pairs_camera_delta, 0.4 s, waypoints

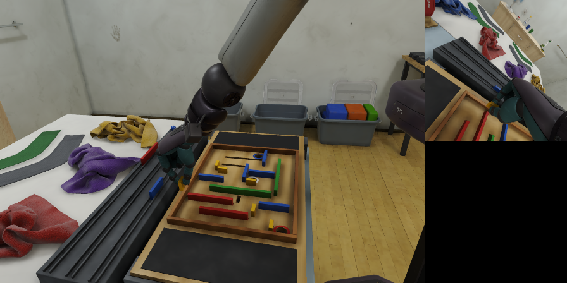R -68 82 626, 12 85 51, -95 -4 30, 0, tips 15 37 125, 16 56 126, 6 44 67, -10 41 60, -21 40 55. Base. Camera 481, -6 -89 -45

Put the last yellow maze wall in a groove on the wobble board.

position x=+97 y=-2 z=+3 rotation rx=+4.1 ry=+2.5 rz=-2.9 grip=+1 thumb thumb_x=+1 thumb_y=+7 thumb_z=-2 index index_x=+1 index_y=-5 index_z=-1 middle middle_x=+0 middle_y=+0 middle_z=+0 ring ring_x=+0 ring_y=+0 ring_z=+0 little little_x=+0 little_y=+0 little_z=+0 | base forward=+0 left=+0 turn_left=+0.0
